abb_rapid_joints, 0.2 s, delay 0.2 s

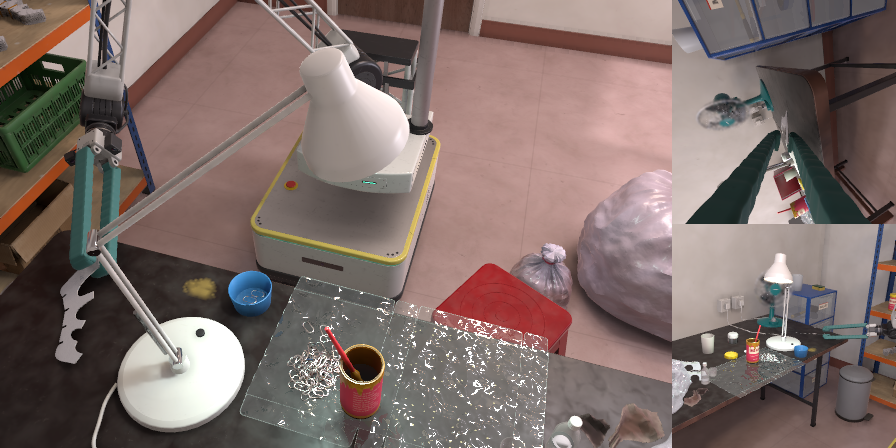R joints 44 34 126 103 75 139, 889 -263 748, 87 47 -17, -36 35 -86, 18. Torso joints 100. Camera 1424 399 1578, -66 -21 -72, -30 95 0
MoveAbsJ [43.8,33.7,125.6,103.1,74.5,139.4], vmax, fine, tool0;
g_MoveTo 18.0;
Set_torso [99.7];

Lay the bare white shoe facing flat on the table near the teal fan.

MoveAbsJ [43.7,33.2,125.9,100.8,74.3,151.7], vmax, fine, tool0;
